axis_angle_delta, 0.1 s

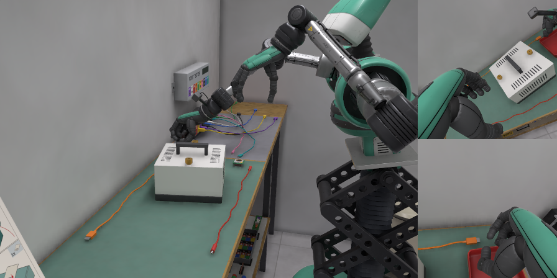R 653 57 74, 30 31 -90, 83 -56 8, 5, tips 17 33 106, 18 62 107, 6 43 74, -10 40 66, -21 39 59. L 373 332 308, 0 0 -100, -100 0 0, 61, tips 15 -9 125, 21 -85 126, 4 -85 125, -12 -86 122, -27 -87 110. Base. Camera 299 1426 538, 17 -94 -30, -98 -18 1

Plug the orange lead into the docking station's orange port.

right position: 1.4 1.8 -0.8; rotation: -0.05 -0.06 1.00 9.0; gripper: 0.5; thumb: 0.0 0.0 0.0; index: 0.0 0.0 0.0; middle: 0.0 0.0 0.0; ring: 0.0 0.0 0.0; little: 0.0 0.0 -0.1
left position: 0.0 0.0 0.0; gripper: 6.1; thumb: 0.0 0.0 0.0; index: 0.0 0.1 0.0; middle: 0.0 0.0 0.0; ring: 0.0 0.0 0.0; little: 0.0 0.0 0.0
base: 0.0 0.0 0.0
